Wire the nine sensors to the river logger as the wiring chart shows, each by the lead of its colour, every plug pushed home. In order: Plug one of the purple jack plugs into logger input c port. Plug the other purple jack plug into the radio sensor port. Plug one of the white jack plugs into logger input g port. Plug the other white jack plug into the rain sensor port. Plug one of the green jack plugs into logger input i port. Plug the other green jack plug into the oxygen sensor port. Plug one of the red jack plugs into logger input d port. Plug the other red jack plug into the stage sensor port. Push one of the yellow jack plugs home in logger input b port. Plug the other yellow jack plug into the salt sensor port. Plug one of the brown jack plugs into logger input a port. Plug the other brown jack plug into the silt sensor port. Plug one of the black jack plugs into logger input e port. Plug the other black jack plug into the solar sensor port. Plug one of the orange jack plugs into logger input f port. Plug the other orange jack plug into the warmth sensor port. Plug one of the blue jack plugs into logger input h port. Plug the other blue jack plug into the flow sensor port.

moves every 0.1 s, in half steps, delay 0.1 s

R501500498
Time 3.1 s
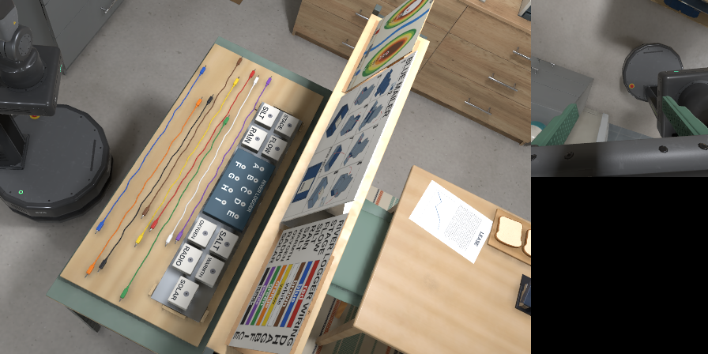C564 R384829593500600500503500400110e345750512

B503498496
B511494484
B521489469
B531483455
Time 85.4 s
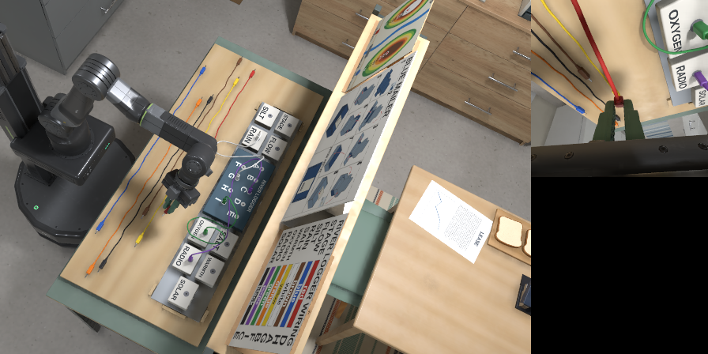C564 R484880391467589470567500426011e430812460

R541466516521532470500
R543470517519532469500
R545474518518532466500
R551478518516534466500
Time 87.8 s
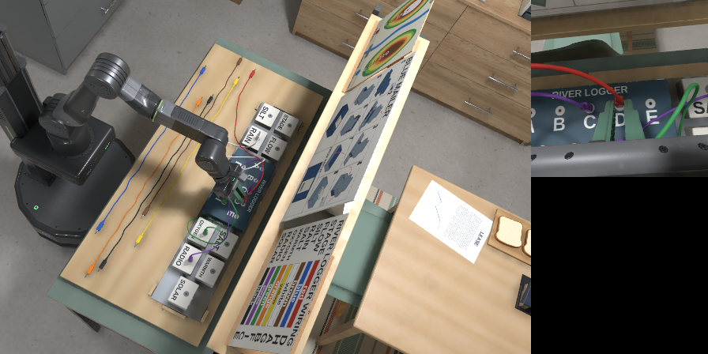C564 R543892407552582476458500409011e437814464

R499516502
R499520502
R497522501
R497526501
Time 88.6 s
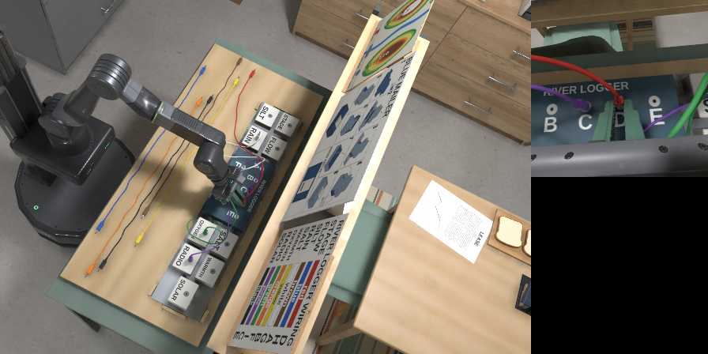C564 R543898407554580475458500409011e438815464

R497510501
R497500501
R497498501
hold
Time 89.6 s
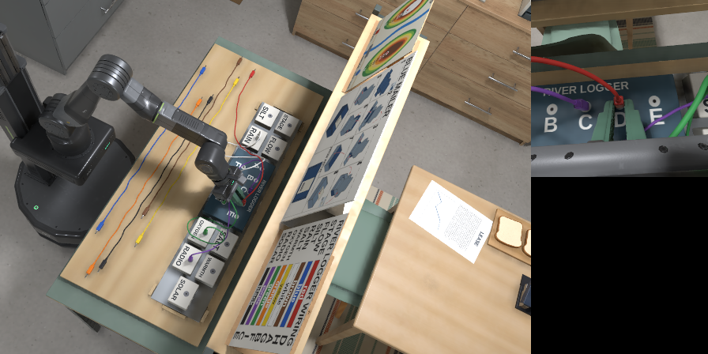C564 R543898407552582476458500409023e438815464

hold
R490486503
R477466510
R465440523500502500500
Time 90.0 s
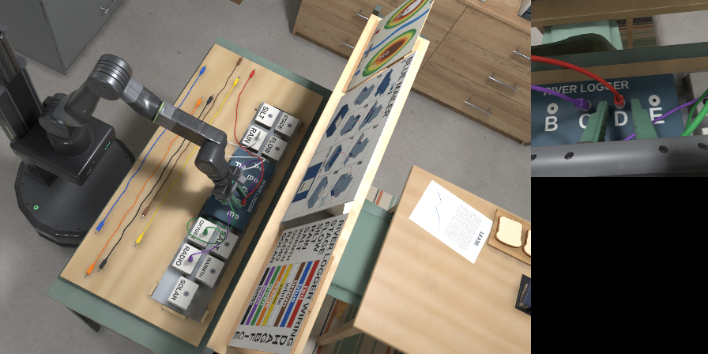C564 R543897408552582476458500409030e437815464

R456422538501504503500
R465420561504510506500
R484430586508520512500
R499448599511530520500
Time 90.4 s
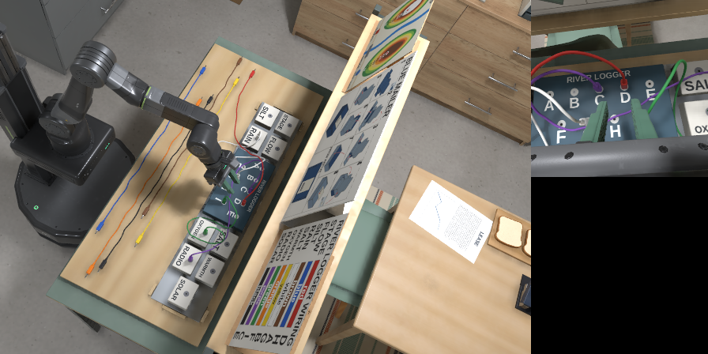C564 R535882416549583475454500411030e426808470

R505466599514536523500
R509478596519540523500
R509488596521540523500
R507492594523540522500
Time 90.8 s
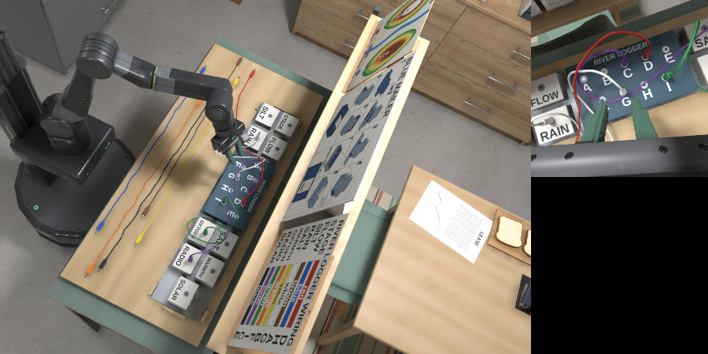C564 R536873437529592474433501426030e430810477

R507496594526538521500
R506498591529538520500
R507500589530538516500
R508502587533536515500
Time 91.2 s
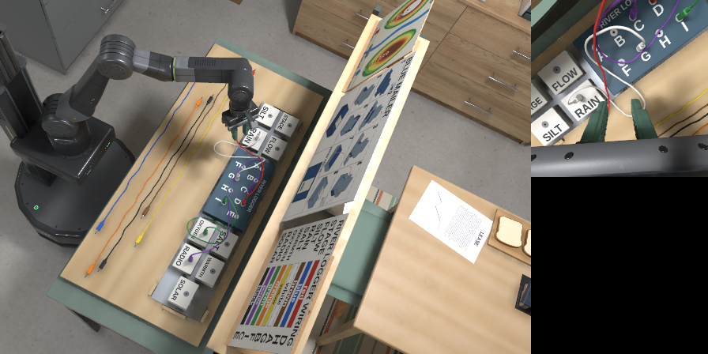C564 R538872458508599487414500449030e442816482

R506504587535534514500
R507506585536534512500
R508506583537536511500
R507508578538534507500
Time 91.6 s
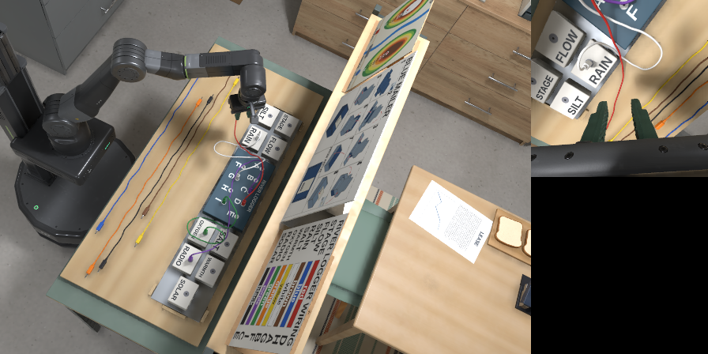C564 R540873477497599511403500474030e450821484

R506510576539532505500
R507512574540534501500
R509516575541534499500
R508518572540532497500
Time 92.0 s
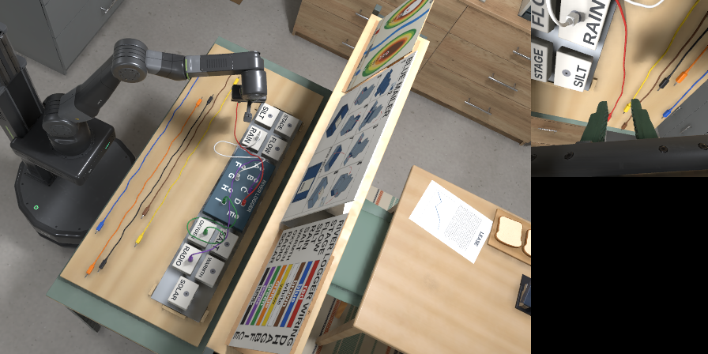C564 R542875494500592539400500500030e449821484

R507522568541532495500
R506526569540532492500
R508532572541532490500
R509542579537528489500
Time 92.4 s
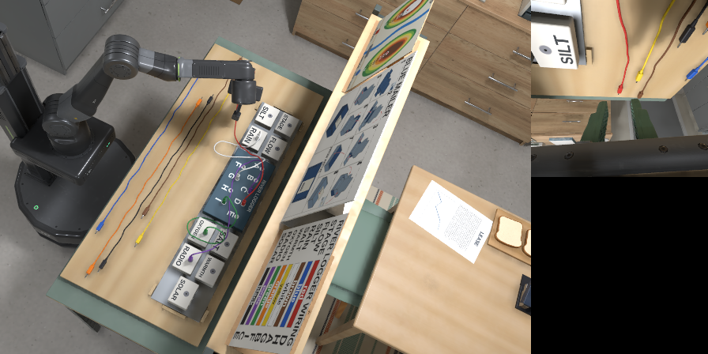C564 R544880510515577563403500524030e443817484

R510554586530526489500
R508556583522520489500
R504550564511510494500
R502534538
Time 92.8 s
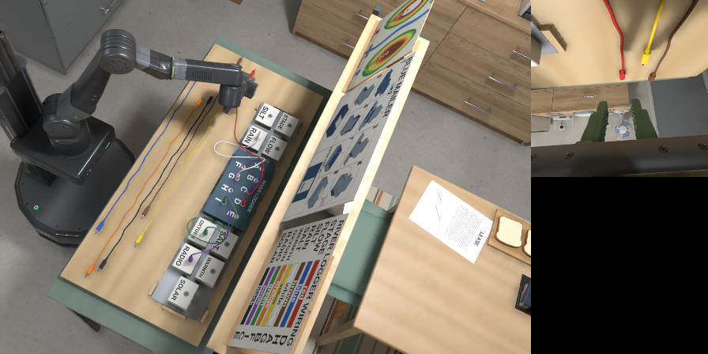C564 R546891528533559574409500541030e441815487

R500514515
hold
hold
hold
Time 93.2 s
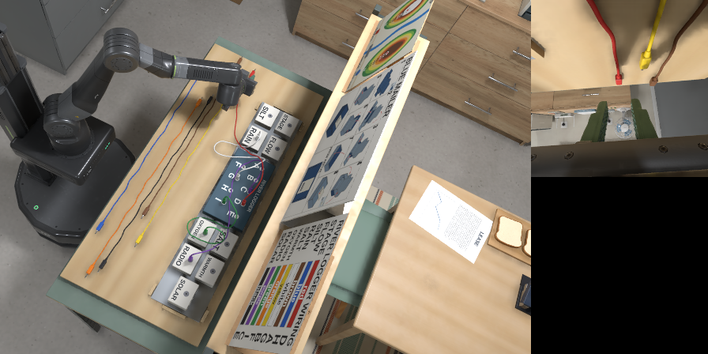C564 R547895533535558574409500542030e443817489

hold
hold
R497498497
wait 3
R502508512500500500496
R508520523500502500500
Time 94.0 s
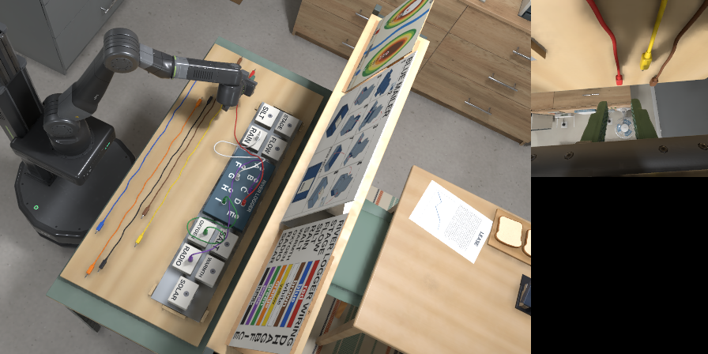C564 R547895533535558574409500542030e443817489

R515532536
R518540542500502500500
R514536534
R508526523
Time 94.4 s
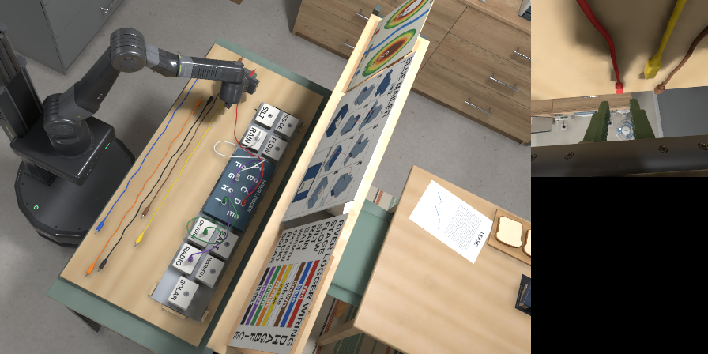C564 R550903540535558574410500543026e448821493

R503514514501502498500
R501510507
R499504502
hold
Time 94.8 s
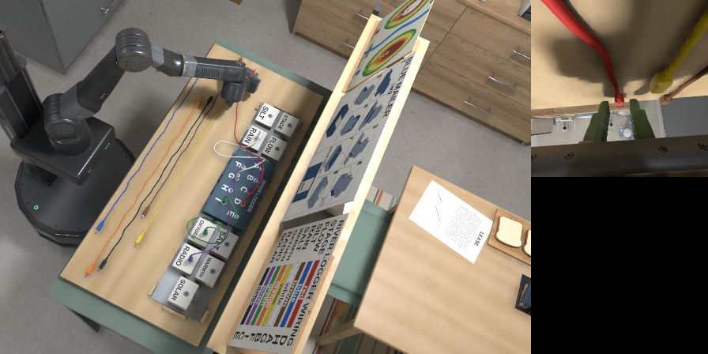C564 R552907544536558573410500544026e451823495

hold
R498498499500500500474
hold
hold
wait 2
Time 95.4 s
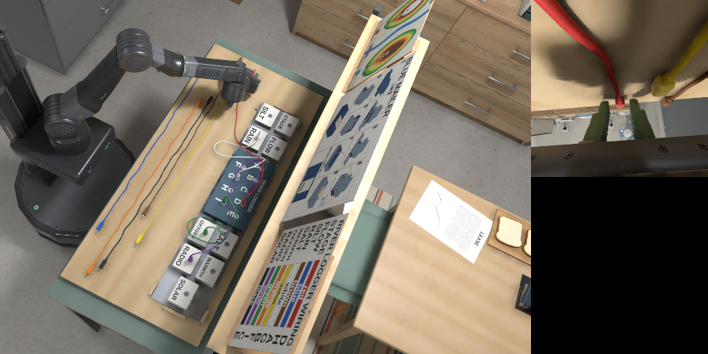C564 R552908544536558573410500544022e451823495

hold
hold
hold
R500472496500498500500
R502444490497496501500
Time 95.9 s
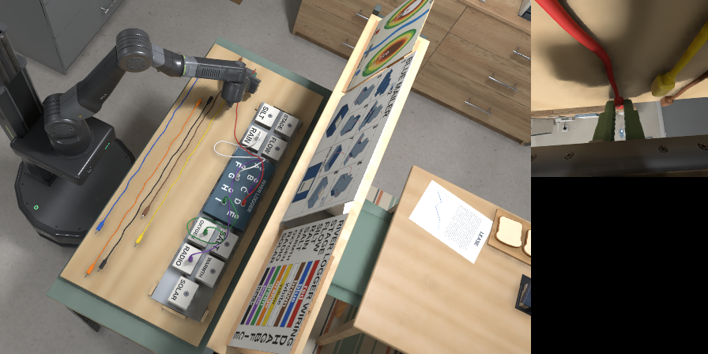C564 R552907544536558573410500544011e451823495

R507426483484486507500
R508422480471476512500
R503434477465472512500
R493448475461470510500
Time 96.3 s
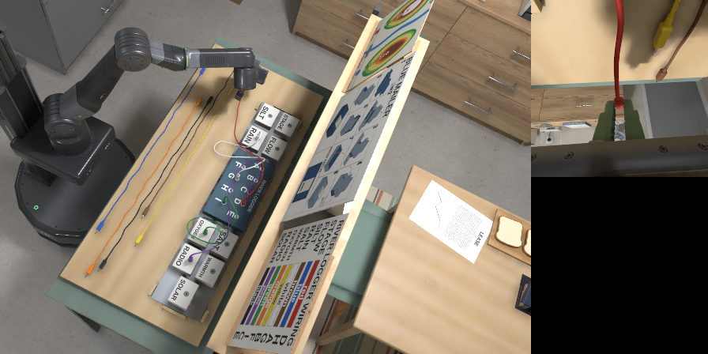C564 R554891540523570568405500532011e450822495

R479454472460468508500
R467458469461468506500
R456460465462468504500
R451462461461468501500
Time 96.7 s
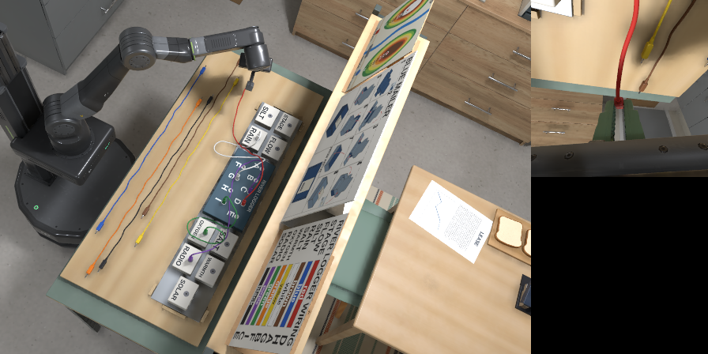C564 R549882534505588547400501509011e453825498

R458464455461466500500
R465466453462466498500
R477470450463466496500
R489474448464464494500
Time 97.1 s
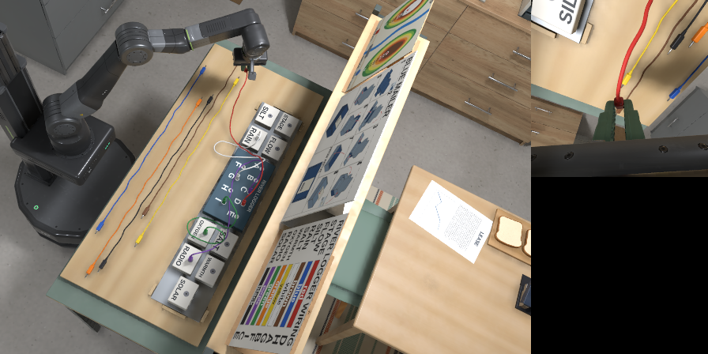C564 R541874524497598520401501484011e450824501

R503478450465464490500
R514482450466464488500
R521484448467462485500
R529488449468462483500
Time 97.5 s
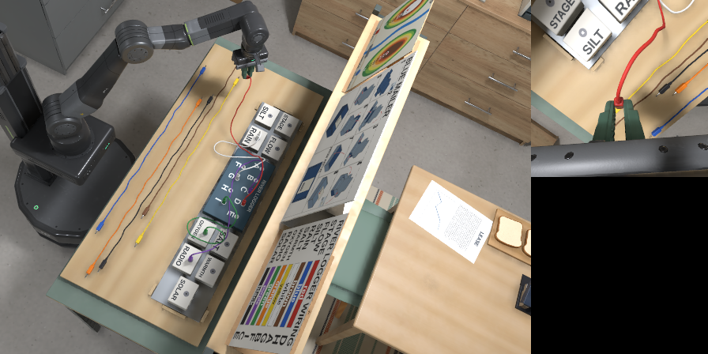C564 R543869513503600494410500457011e450824503

R539492451471462482500
R549498453473460481500
R562502454477460478500
R572506456479460477500
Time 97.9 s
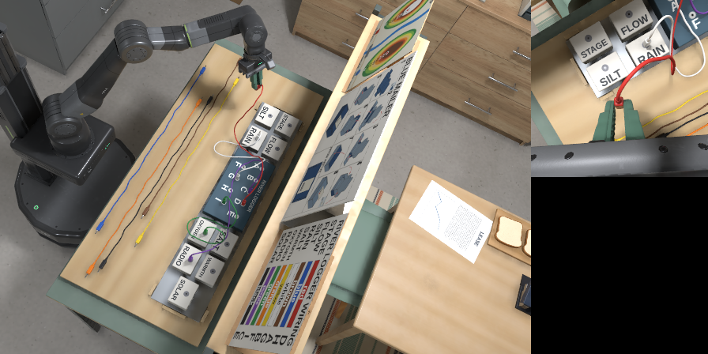C564 R553868502521595476426500432011e450824503

R584516458482460475500
R594528460484460476500
R596546461487466478500
R590562463492474482500
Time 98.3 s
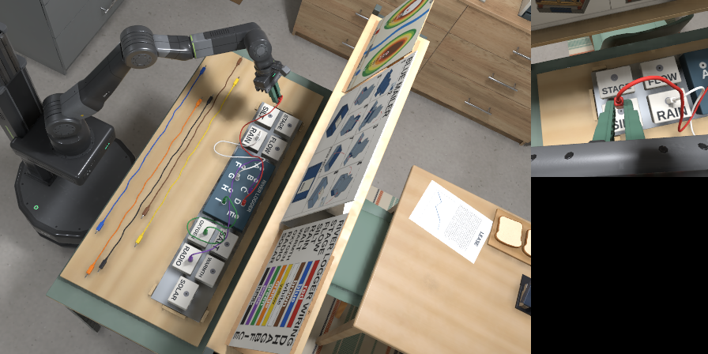C564 R572873493544586474449500414011e454826500

R563572472496486490500
R533570481500494496500
R513552488
R505534493501500498500
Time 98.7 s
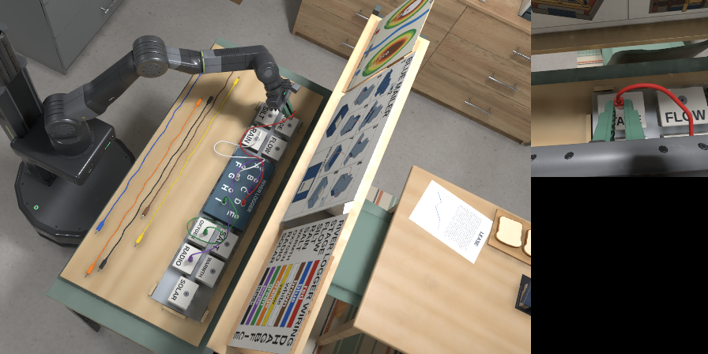C564 R584888487552582476458500409011e462833498

R501516498
hold
hold
hold
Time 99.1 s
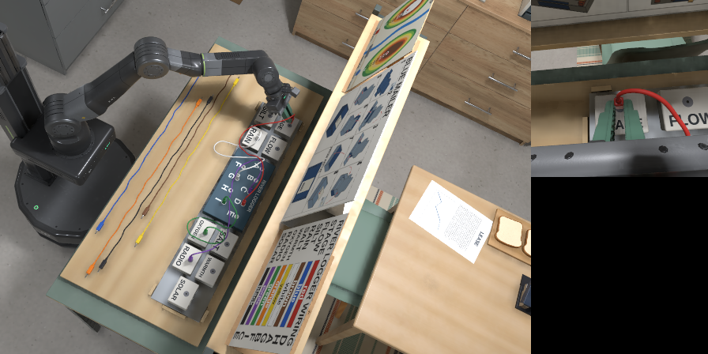C564 R585892487552582476458500409011e463835498

hold
hold
R496504500
R496510500
R497516501
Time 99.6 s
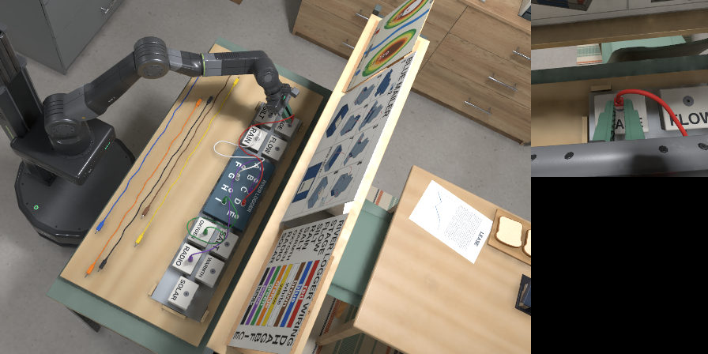C564 R585893487552582476458500409011e463834498

R497520501
R498522499
R496530500
R496536500
